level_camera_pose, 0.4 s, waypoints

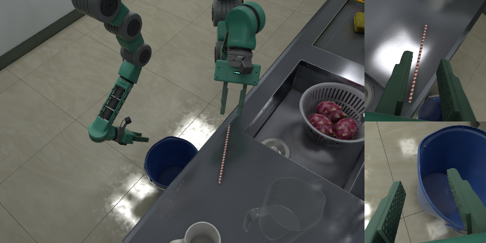R -244 1222 798, 70 66 28, 63 -39 -67, 56. L 98 641 481, -16 71 -69, -98 0 22, 32. Camera 1575, -4 81 59, 100 5 0
R439806450570566528563461433056 L525660370484571431402500522032

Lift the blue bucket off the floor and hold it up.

R439808450570566528563461433056 L525663370
